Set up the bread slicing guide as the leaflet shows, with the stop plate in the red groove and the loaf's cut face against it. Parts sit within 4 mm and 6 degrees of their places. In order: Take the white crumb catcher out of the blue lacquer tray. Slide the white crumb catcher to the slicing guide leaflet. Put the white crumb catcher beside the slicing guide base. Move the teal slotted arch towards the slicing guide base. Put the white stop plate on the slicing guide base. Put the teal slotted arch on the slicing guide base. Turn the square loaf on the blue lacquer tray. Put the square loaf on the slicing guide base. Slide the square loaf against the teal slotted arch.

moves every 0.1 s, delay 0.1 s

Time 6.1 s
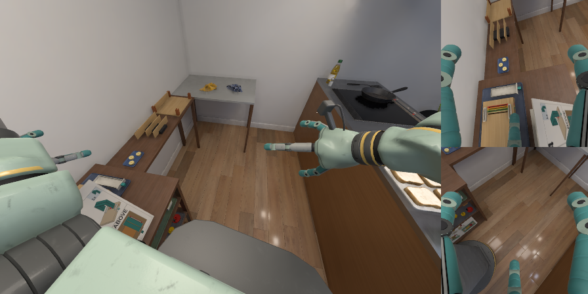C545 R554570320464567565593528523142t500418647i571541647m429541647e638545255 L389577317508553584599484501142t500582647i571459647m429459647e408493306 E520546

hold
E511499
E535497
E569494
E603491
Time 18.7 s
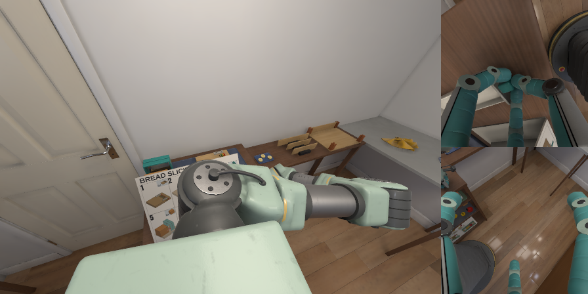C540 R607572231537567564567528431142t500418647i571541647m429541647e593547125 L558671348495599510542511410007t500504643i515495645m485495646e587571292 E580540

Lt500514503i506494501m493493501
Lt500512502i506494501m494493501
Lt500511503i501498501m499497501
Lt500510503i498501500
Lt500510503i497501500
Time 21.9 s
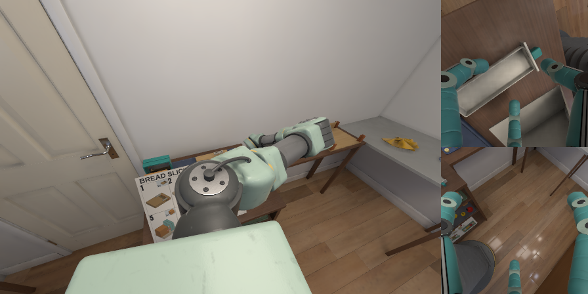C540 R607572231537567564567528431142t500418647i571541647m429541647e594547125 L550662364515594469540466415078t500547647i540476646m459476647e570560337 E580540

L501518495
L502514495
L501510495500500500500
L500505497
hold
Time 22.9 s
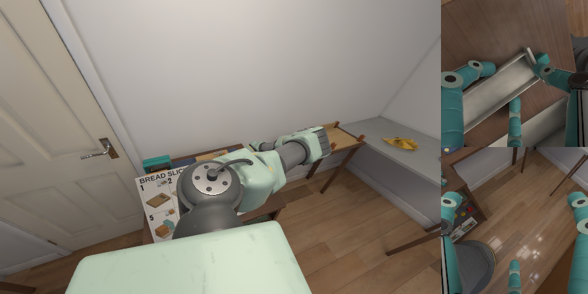C540 R607572231537567564567528431142t500418647i571541647m429541647e593547125 L551669362514594470539467414056t500535646i532482646m468482646e570567336 E580540

Lt500487496i483509494m517509494
Lt500477490i469517484m531517484
Lt500473487i462520477m538520477
Lt500484492i464514480m536514480
Lt500500501i469506487m530506487
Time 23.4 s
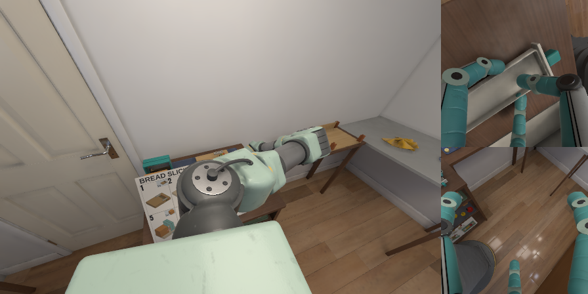C540 R607572231537567564567528431142t500418647i571541647m429541647e593547125 L551669362514594469539466414029t500508635i529496643m471496643e570567336 E580540

Lt500523512i499489504m501489504
Li497488504m503489504
Li495489503m504489503
Li493492501m507492501
Li492495500m508495500
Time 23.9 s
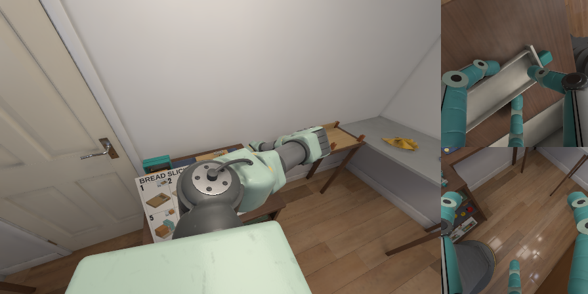C540 R607572231537567564567528431142t500418647i571541647m429541647e593547125 L551669362514594470539466414048t500529646i531486648m469486648e570567336 E580540

Li491495499m510495499
Li490497498
Lt500508500i497493498m503493498
Lt500514500i503489498m497489498
Li504490498m496489498
Li504492499m495492499
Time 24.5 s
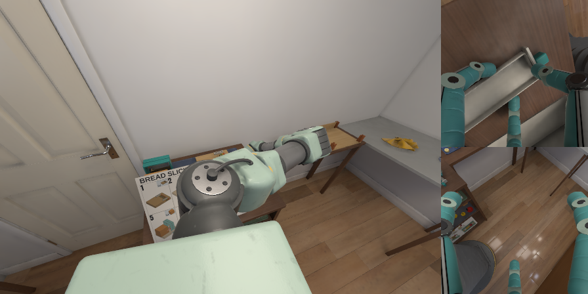C540 R607572231537567564567528431142t500418647i571541647m429541647e593547125 L551669362514594470539466414058t500537646i531480647m469480647e570567336 E580540

Li505494499m495494500
Li504495500m495495500
L499502500i504496500
L499504499i504497501m495496501
L499505499t500493500i498506501m503506501
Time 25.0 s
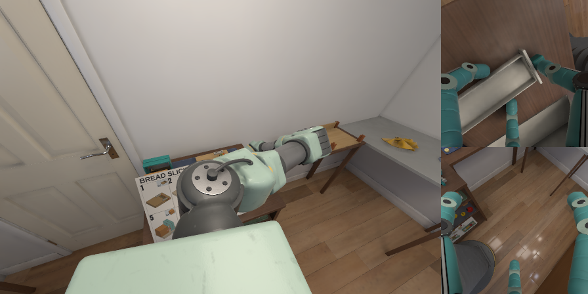C540 R607572231537567564567528431142t500418647i571541647m429541647e593547125 L551669363514594470539467414069t500543646i534474645m466475645e570567336 E580540

L499505499499500500500t500488501i494509502m507509502
Lt500488500i493509501
Lt500495500i492507501m507506501
Lt500496499i497502500m503502500
Lt500488496i487507496m513508496
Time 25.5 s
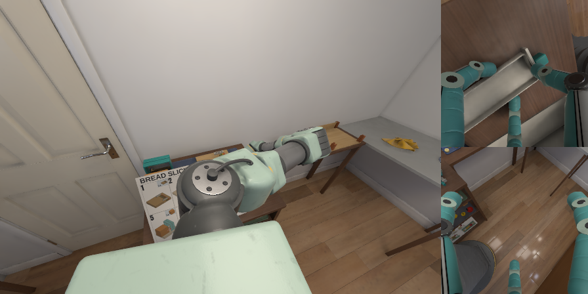C540 R607572231538567564567528431142t500418647i571541647m429541647e594547125 L551669363514594470539467414054t500534647i531482647m469483647e570567336 E580540

Lt500480492i477513490m523513490
Lt500477491i473515488m527515487
hold
hold
L499498498m526513489
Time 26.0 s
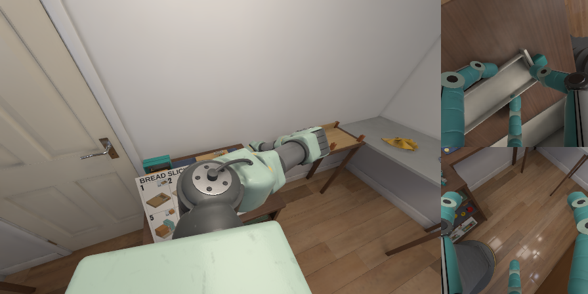C540 R607572231537567564567528431142t500418647i571541647m429541647e594547125 L551670363514594469539466415050t500531646i530484645m471484645e570567336 E580540

L499493498
L500486498
L499480499
L499480499
L498483499
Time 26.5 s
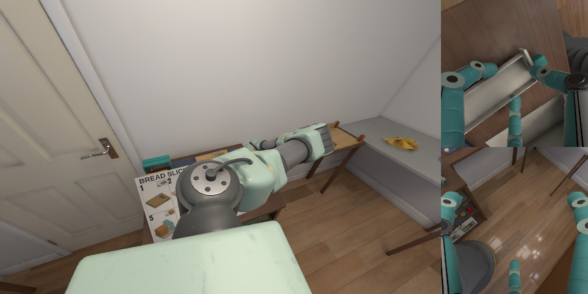C540 R607572231537567564567528431142t500418647i571541647m429541647e593547125 L551665362514594469539466415050t500531646i530483645m471484645e570564335 E580540

L499490499
hold
hold
hold
L498492500499500500500
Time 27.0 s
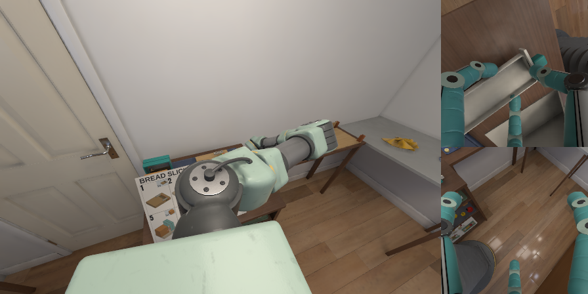C540 R607572231537567564567528431142t500418647i571541647m429541647e593547125 L551662362514594469539466415050t500531646i530483645m471484645e571561335 E580540

L495486502497499499500
L490480509493499497500
L484480517490499496500
L477485522488499495500
L472493521488499495500
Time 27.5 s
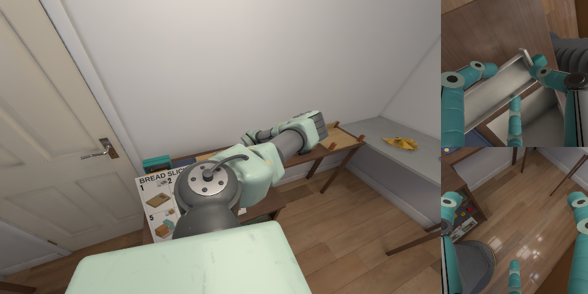C540 R607572231537567564567528431142t500418647i571541647m429541647e593547125 L547656366518590461539457418050t500531646i530483645m471484645e566558342 E580540

L461498509489499496500
L453500496491499497500t500479492i474513489m527512489
L449501486493499498500
L453502484495499498500
L464503488496500498500
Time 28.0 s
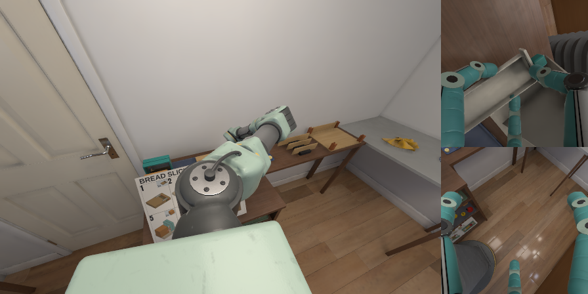C540 R607572230537567564567528431142t500418647i571541647m429541647e594547124 L529655366523582448537443427050t500531646i530483645m471483646e550561355 E580540

L475504495497500499500
hold
L495501500
L499499499
hold
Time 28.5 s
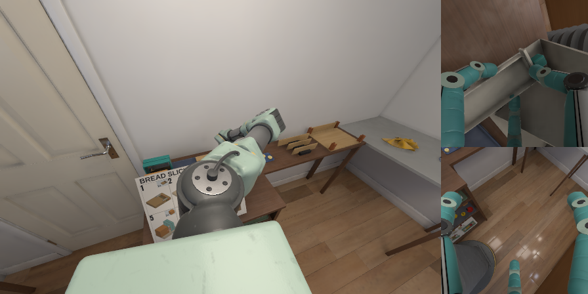C540 R607572231537567564567528431142t500418647i571541647m429541647e594547124 L521657365524580445537440429050t500531646i530483645m471483646e544565359 E580540

hold
hold
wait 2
L499499498
hold
hold
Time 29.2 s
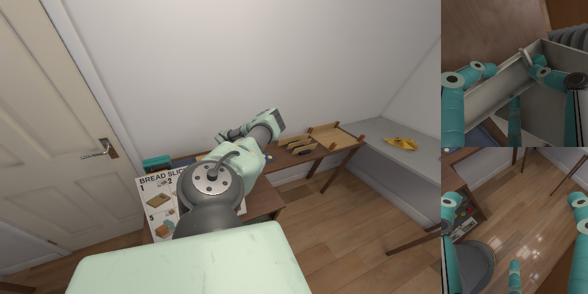C540 R607572230537567564567528431142t500418647i571541647m429541647e594547125 L521657365524580445537440429050t500531646i530483645m471483646e544565359 E580540

hold
L500498498
L500498499
L499500502i473513489m527513488
L497503506
L495504508
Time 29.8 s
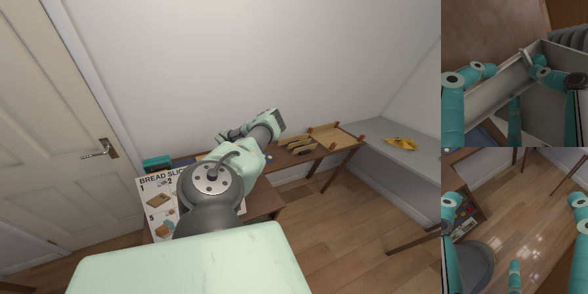C540 R607572230537567564567528431142t500418647i571541647m429541647e594547125 L521657364524580445537440429050t500531646i530483645m471483646e544565359 E580540

L495501507
L497497504
L499493501
L501491499
L502490499501500500500
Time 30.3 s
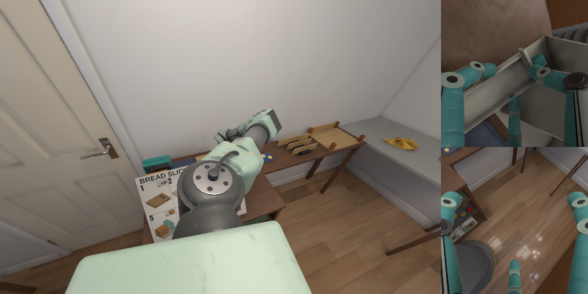C540 R607572230537567564567528431142t500418647i571541647m429541647e594547124 L520658368524580445537440429050t500531646i530483646m471483646e542566360 E580540

L504493499
L504497500503500500500
L504503499506500502500
L503507498510500503500
L500510497512501504500
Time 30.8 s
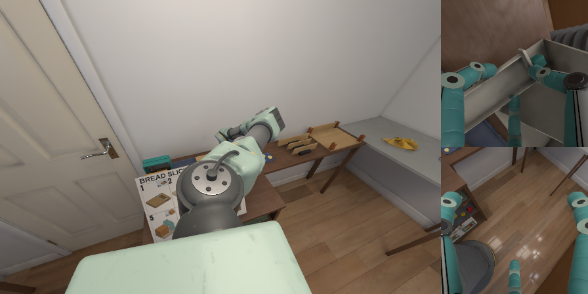C540 R607572230537567564567528431142t500418647i571541647m429541647e594547125 L521656368524582447538442427050t500530646i530482646m471483646e544564359 E580540

L497511497512502504500
L495512498511503504500
L493511500510504503500
L494507500
hold
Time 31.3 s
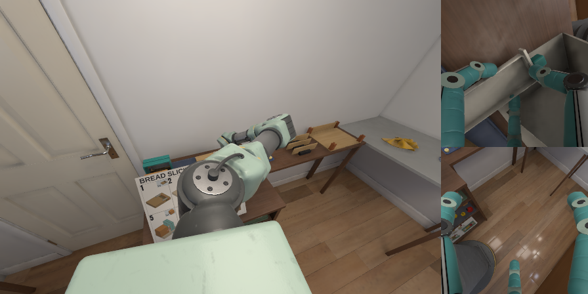C540 R607572231537567564567528431142t500418647i571541647m429541647e593547125 L520662368517591462538458418050t500531646i530483646m471483646e552567354 E580540

Lt500480492i472512488m527512488
hold
hold
L501497497499499500500
L502496494498499500500
L503493493494498498500
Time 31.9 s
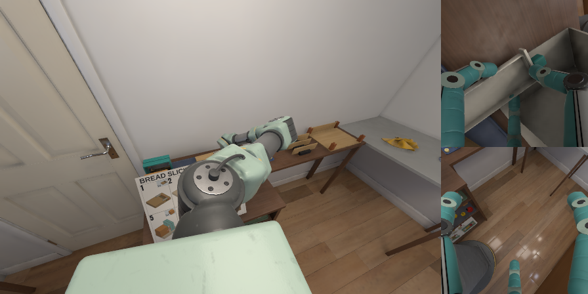C540 R607572231537567564567528431142t500418647i571541647m429541647e594547125 L520663368516592464537460416050t500530646i530483646m471483646e553568353 E580540

L503490494491497497500
L503487497489496496500
L503487499488496496500
L502488501489496496500
L501490501491497496500
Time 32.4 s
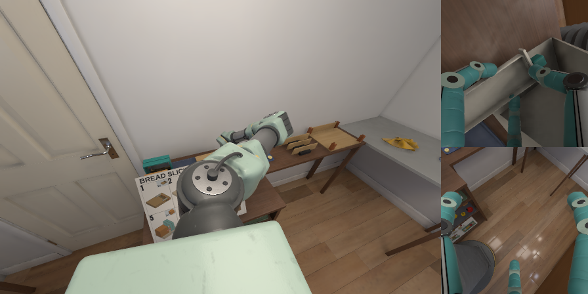C540 R607572231537567564567528431142t500418647i571541647m429541647e594547125 L522659365522585453539448424050t500530646i530483646m471483646e548565356 E580540

L500493501494498498500
hold
hold
hold
L498498500501500499500
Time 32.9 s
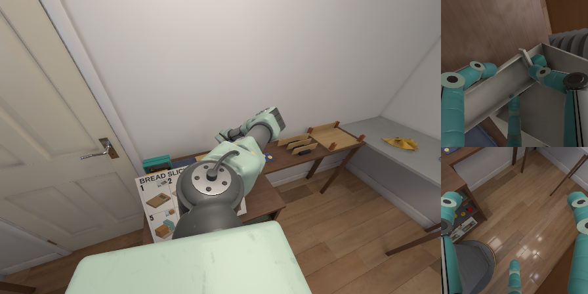C540 R607572230537567564567528431142t500418647i571541647m429541647e594547124 L522657366526580446539440430050t500530646i530483646m471483646e544564360 E580540

L497499502
L496501505
L496504507
L495503508
L496501507
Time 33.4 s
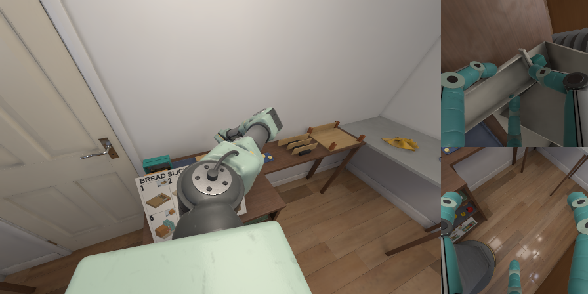C540 R607572231537567564567528431142t500418647i571541647m429541647e594547125 L521658368526580446539440430050t500530646i530483646m471483646e542565361 E580540

L497497504i471512487m527511488
L499494501
L500491499
L502490499
L504493499501500500500
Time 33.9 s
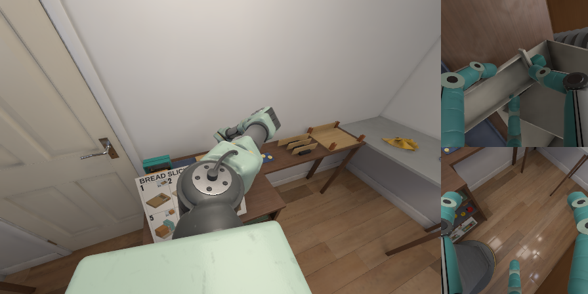C540 R607572230537567564567528431142t500418647i571541647m429541647e594547124 L521657370526580446539440430050t500530646i530482646m471482646e540564361 E580540

L505497500502500501500
L504502499506499502500t500482493i472514487m529513488
L502506497510500504500
L500509496512501504500
L497511497512502505500
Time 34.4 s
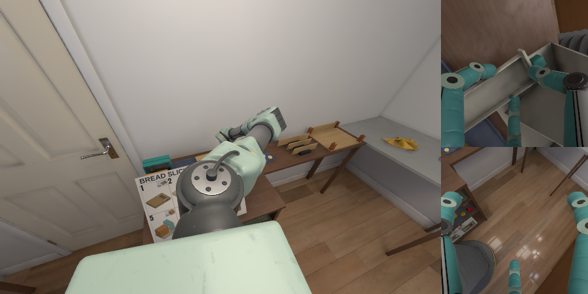C540 R607572230537567564567528431142t500418647i571541647m429541647e594547124 L523658369524584452541446426050t500529646i530481646m470482646e544563359 E580540

L495511499512503504500
L493510500511503504500
L494506500
L496502500504501502500
hold
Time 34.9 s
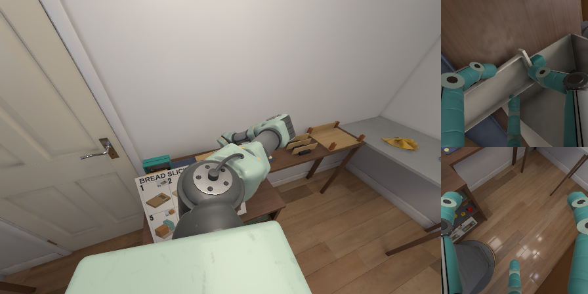C540 R607572231537567564567528431142t500418647i571541647m429541647e593547125 L521663370518591464540459418050t500530646i530481646m471482646e551567354 E580540

hold
L499498499
hold
L500498498
L501496495499500499500m529512487
L502494493497499498500
L503491492494498497500
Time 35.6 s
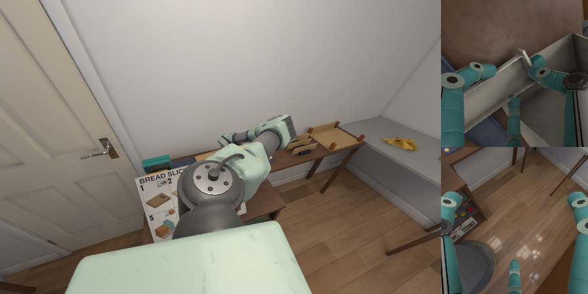C540 R607572231537567564567528431142t500418647i571541647m429541647e594547125 L521663369518592464540460418050t500530646i530481646m471482646e552567353 E580540

L503489495491497497500
L503488498489497496500
L502488500488497495500
L501489501489497495500
L500491501492497497500
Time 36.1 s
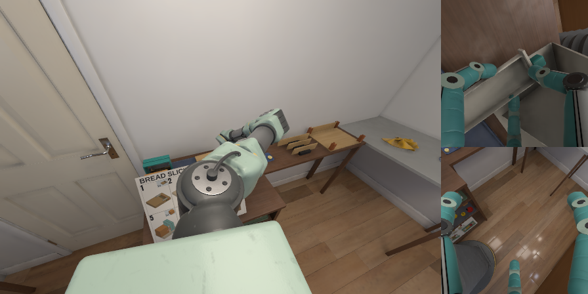C540 R607572231537567564567528431142t500418647i571541647m429541647e594547125 L523658368525583451540445427050t500530646i530481646m471482646e546564358 E580540

L500494501
hold
L500498499500500499500
L499498498
hold
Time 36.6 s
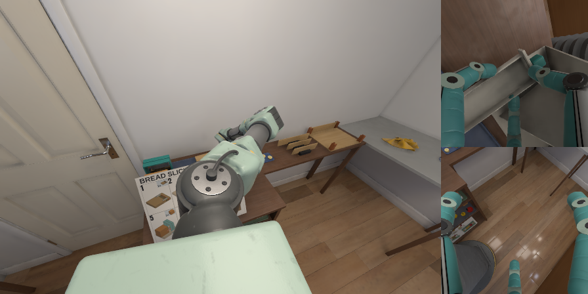C540 R607572230537567564567528431142t500418647i571541647m429541647e594547124 L523657368528580447541440431050t500530646i530481646m471482646e542563360 E580540

hold
hold
L499498501500501501500
L499499502
L497501505
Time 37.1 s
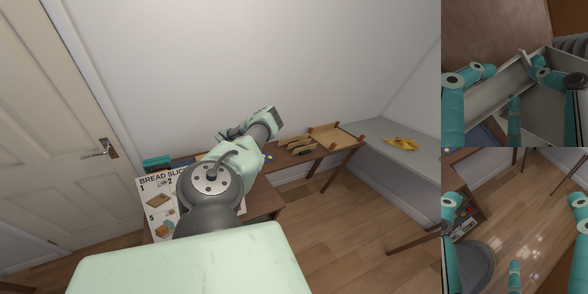C540 R607572230537567564567528431142t500418647i571541647m429541647e594547124 L523657368528580447541440431050t500530646i530481646m471482646e542563361 E580540

L495504507
L495503508
L495501507
L497497504
L499494501
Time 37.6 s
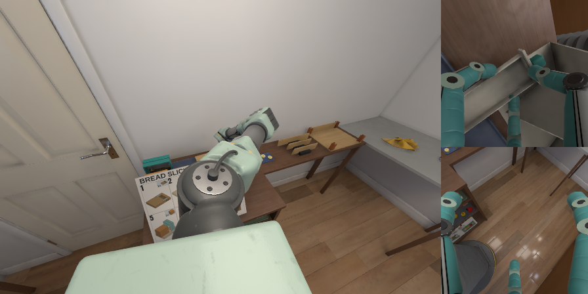C540 R607572230537567564567528431142t500418647i571541647m429541647e594547124 L521658372527580447540440431050t500530646i530482646m471482646e539565362 E580540

L501491500
L502490499
L503493500501500501500t500483493i471514486m530511487
L504497500503500501500
L504502499506501503500
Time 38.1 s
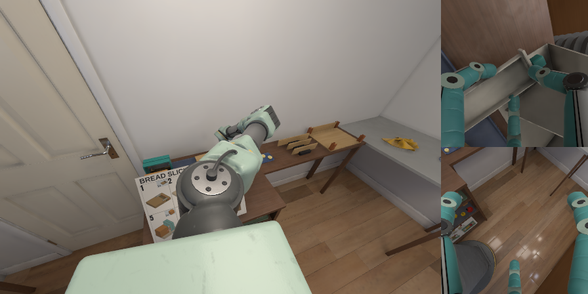C540 R607572230537567564567528431142t500418647i571541647m429541647e594547124 L522656372527580447541441431050t500529646i530481646m471482646e540563362 E580540

L503506497510501504500
L500510496512501505500
L497511496512502505500
L495512498511503504500
L493511500510504503500
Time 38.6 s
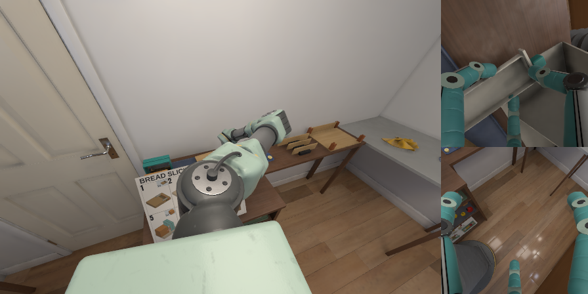C540 R607572230537567564567528431142t500418647i571541647m429541647e593547125 L523660372520589459543454422050t500530646i530482646m471482646e548564357 E580540

L494508500
L496503500503501501500
Lt500482494i471511487m529512487
hold
hold
L500497497499499500500i470511486
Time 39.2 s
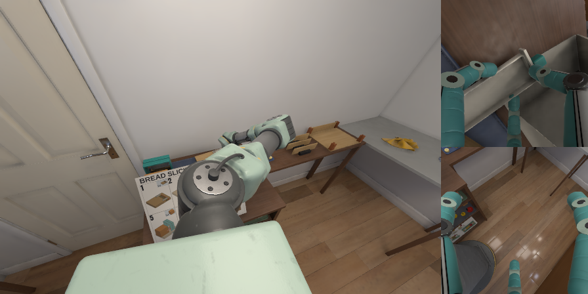C540 R607572231537567564567528431142t500418647i571541647m429541647e594547125 L521663372517592465541461418050t500531646i531483646m472483646e552567354 E580540

L502495495497498499500
L503492494494497498500
L504490495492497496500
L504487497490496495500
L504487499489496495500
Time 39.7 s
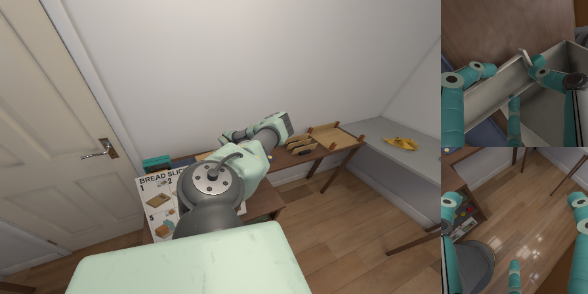C540 R607572231537567564567528431142t500418647i571541647m429541647e594547125 L523661370521589459542454422050t500530646i530482645m471482646e550566355 E580540

L502488500489496496500
L501490501490497496500
L501493501
L500495500
hold
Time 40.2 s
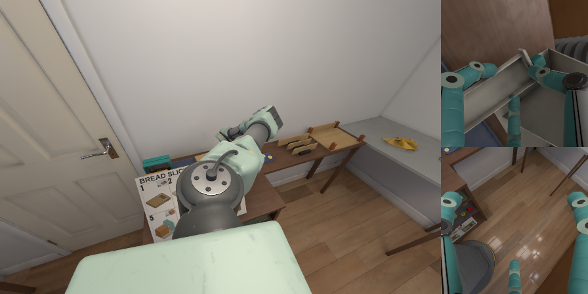C540 R607572230537567564567528431142t500418647i571541647m429541647e594547124 L525657370528581448543441432050t500530646i530482645m471482646e542563361 E580540

hold
hold
L497501504499500500500
L495503508498499500500
L494503510
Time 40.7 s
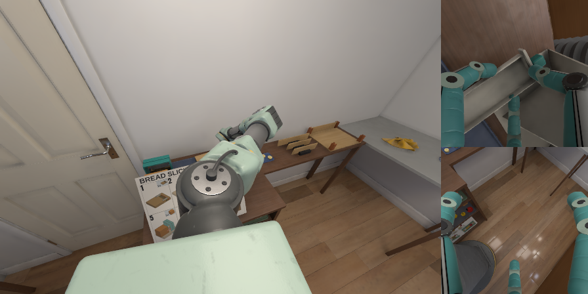C540 R607572230537567564567528431142t500418647i571541647m429541647e593547125 L524657371528580447543440432050t500530646i530482645m471482646e541563361 E580540

L495500508t500483493i470511487m528511488
L497499505
L498498502
L499498500
hold
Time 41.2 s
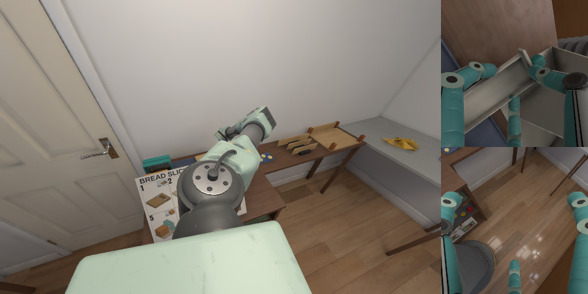C540 R607572230537567564567528431142t500418647i571541647m429541647e594547124 L523658374529579447543439433050t500530646i530482645m471482646e537565363 E580540

hold
hold
L499497500
L500496500501501499500
L501497500502501500500
L502500500504501501500
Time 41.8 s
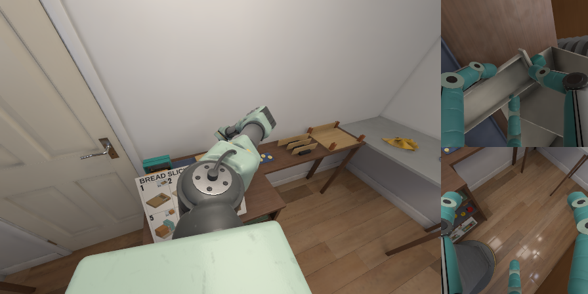C540 R607572231537567564567528431142t500418647i571541647m429541647e594547125 L523657375529580447543439433050t500530646i530482645m471482646e537565363 E580540

L503504498507500503500
L502506497509500504500
L501507496510500504500
L499507497509501504500
L497508499509502504500
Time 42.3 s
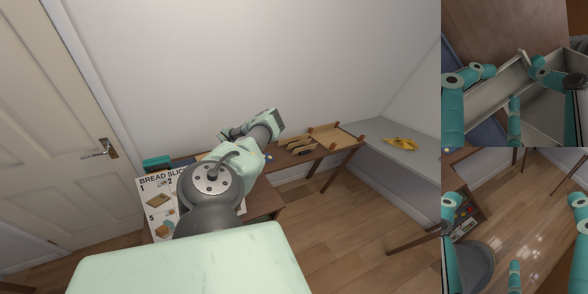C540 R607572230537567564567528431142t500418647i571541647m429541647e594547124 L524660374525586456545450426050t500529646i530481645m471482646e543565360 E580540

L496507500508503504500t500484494m530512487e512503492
L497504500e508501495
Li470513487m529511488
hold
hold
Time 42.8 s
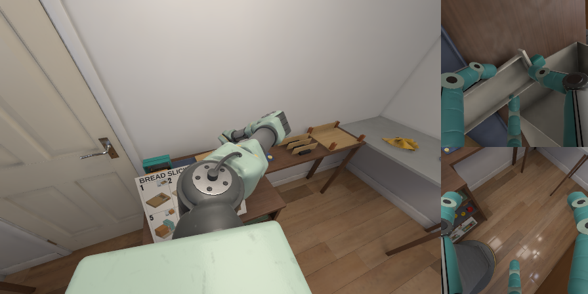C540 R607572231537567564567528431142t500418647i571541647m429541647e594547125 L523663375520591463545458422050t500530646i530481645m471482646e548565357 E580540

Lm530511487
L499499499501501500500
L495502499504504501500
L492504500506507502500
L490505503507507503500
L490504508505505502500
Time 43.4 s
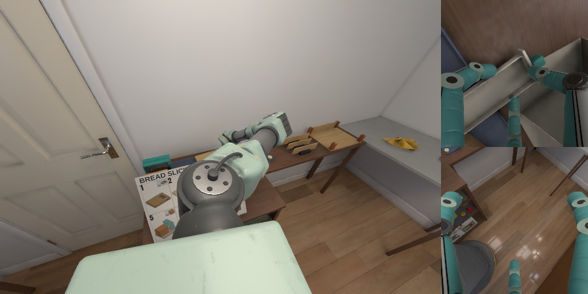C540 R607572230537567564567528431142t500418647i571541647m429541647e594547125 L522664375518592465543461418050t500529646i529481645m470482646e549566356 E580540

L489502513503503501500
L489500517
L488499520501501500500
L488498523i471513487
L489498521
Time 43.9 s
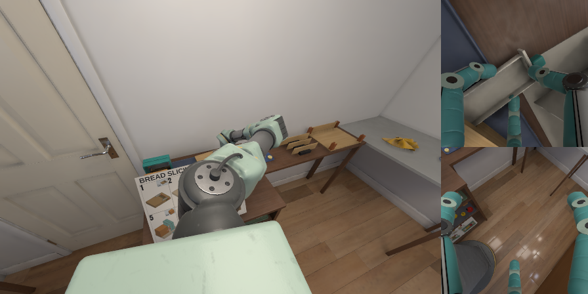C540 R607572231537567564567528431142t500418647i571541647m429541647e594547125 L517666380514594469539466415050t500529646i530481645m471482646e546569357 E580540

L491498517t500488496i478510492m523510492
L494499510t500496499i492503498m509503498
L497498504t500501500i500499500m500499500
Lt500502500i501499500m498499500
Lt500503500i502498500m498498500
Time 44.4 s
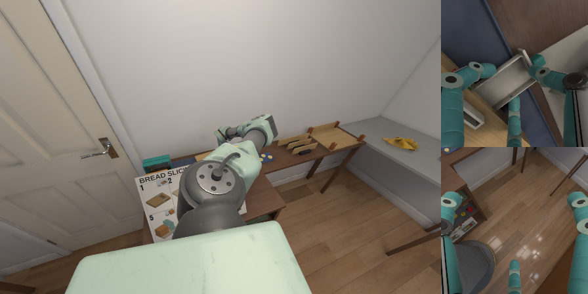C540 R607572230537567564567528431142t500418647i571541647m429541647e594547124 L514666389514594469539466415052t500530646i531481646m469482646e540571360 E580540

Lt500505500i503498500m497498500
Lt500511500i508496500m493496500
Li506498500m495497500
Li502500501m497499500
hold
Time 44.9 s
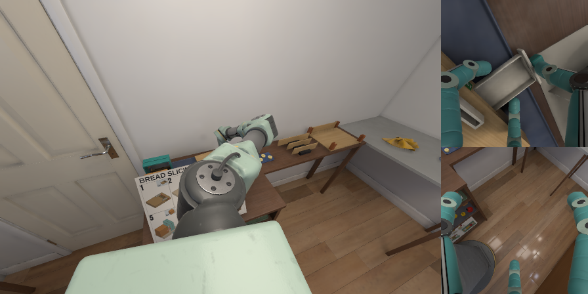C540 R607572230537567564567528431142t500418647i571541647m429541647e594547125 L514665389514594469539466414069t500541646i538477646m463478647e540570360 E580540

L499497499
L499492498500500501500
L500485497
L501477493501502504500
L502473490502504507500t500496500i496502500m503502500
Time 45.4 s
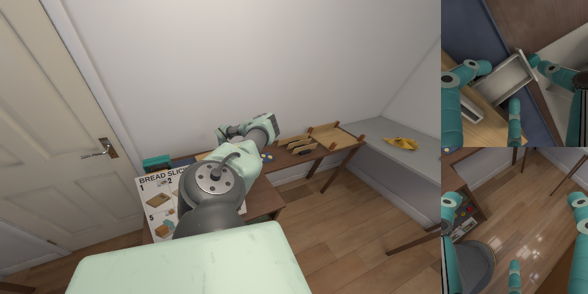C540 R607572230537567564567528431142t500418647i571541647m429541647e594547124 L514662388513594469539466414070t500543646i537478647m462478646e541569360 E580540

L504479485502506510500t500488500i490506500m510506500
L505488481502507513500i489506500m510506500
L506495477503508516500t500490500i494504500m510506500
L506497474503509518500i495503500m504502500
L506499472502510519500t500499500i498501500m501500500
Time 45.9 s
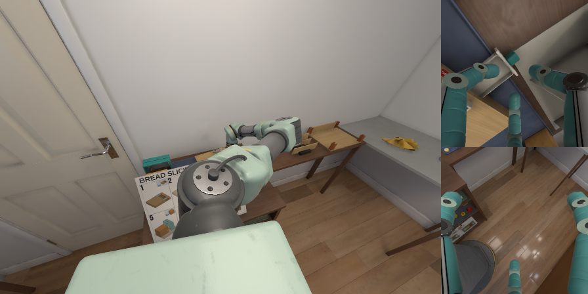C540 R607572230537567564567528431142t500418647i571541647m429541647e594547125 L515656381492596473536477409045t500529646i527484647m473485647e556567350 E580540

L507500471501510519500t500496499i492505498m506504498
L508503471501510519500t500499500i499501500m502501500
L507506472501510518500t500496499i495503498m505503499
L505514478500507514500t500501501i502499501m499499501
L502520487500504509500
